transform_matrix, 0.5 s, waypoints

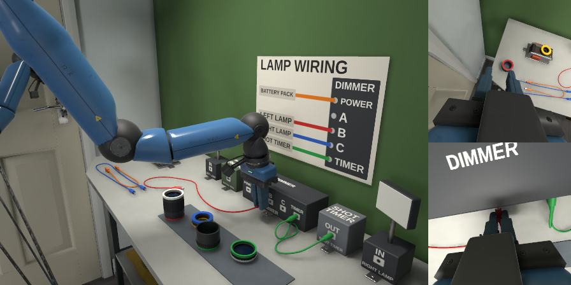R 496 -523 44, 14 -5 -99, -35 -94 0, 11. L 482 317 276, 70 -14 -70, -20 -98 0, 30. Base. Camera -183 -865 448, 77 57 -29, 59 -81 -2
right matrix: 0.928 -0.346 0.137 0.496 -0.343 -0.938 -0.049 -0.523 0.145 -0.001 -0.989 0.044; gripper: 0.011
left matrix: 0.684 -0.200 0.702 0.482 -0.138 -0.980 -0.144 0.317 0.717 0.001 -0.698 0.276; gripper: 0.030
base: 0.000 0.000 0.000

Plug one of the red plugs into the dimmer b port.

right matrix: 0.928 -0.346 0.137 0.507 -0.343 -0.938 -0.049 -0.527 0.145 -0.001 -0.989 0.044; gripper: 0.000
left matrix: 0.685 -0.200 0.700 0.483 -0.139 -0.980 -0.145 0.317 0.715 0.002 -0.699 0.276
base: 0.000 0.000 0.001
